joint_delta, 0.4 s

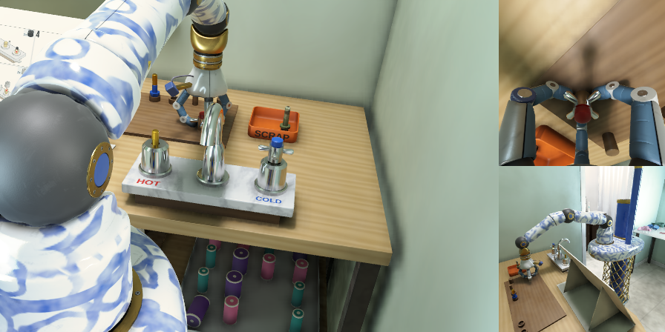R joints 5 70 4 48 -4 62 -21, 692 -31 857, 1 0 -100, 94 34 1, 34, tips 0 -24 132, 22 13 132, -22 13 132. Torso joints 582. Base. Camera -282 -191 1372, 85 4 -52, 11 -99 10

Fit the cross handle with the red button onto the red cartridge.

R500501500498500501500489t500505500i494497500m506497500 B500500500
